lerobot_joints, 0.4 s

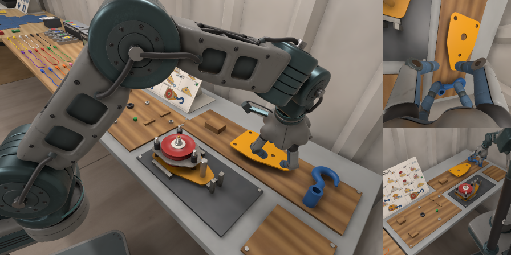R joints 57 -43 34 80 -23 47 21, 676 -175 140, 33 19 -92, 91 -30 27, 56, tips 0 -38 158, 37 0 157, 0 37 158, -38 0 158. Torso joints 580. Base. Camera 252 -461 540, 38 70 -60, 90 -44 5
{"j1.pos": 57.5, "j2.pos": -43.0, "j3.pos": 33.6, "j4.pos": 80.1, "j5.pos": -22.9, "j6.pos": 47.3, "j7.pos": 21.2, "grip.pos": 35, "thumb_x.pos": 0.0, "thumb_y.pos": -37.6, "thumb_z.pos": 157.8, "index_x.pos": 36.9, "index_y.pos": 0.0, "index_z.pos": 157.3, "middle_x.pos": 0.0, "middle_y.pos": 36.9, "middle_z.pos": 157.6, "ring_x.pos": -38.0, "ring_y.pos": 0.0, "ring_z.pos": 157.8, "t1.pos": 579.6, "forward.pos": 0.0, "left.pos": 0.0, "turn_left.pos": 0.0}

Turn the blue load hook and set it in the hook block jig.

{"j1.pos": 56.7, "j2.pos": -33.1, "j3.pos": 47.1, "j4.pos": 66.0, "j5.pos": -25.8, "j6.pos": 40.9, "j7.pos": 24.5, "grip.pos": 35, "thumb_x.pos": 0.0, "thumb_y.pos": -37.6, "thumb_z.pos": 157.9, "index_x.pos": 37.4, "index_y.pos": 0.0, "index_z.pos": 157.1, "middle_x.pos": 0.0, "middle_y.pos": 37.3, "middle_z.pos": 157.7, "ring_x.pos": -37.9, "ring_y.pos": 0.0, "ring_z.pos": 157.8, "t1.pos": 579.4, "forward.pos": 0.0, "left.pos": 0.0, "turn_left.pos": 0.0}
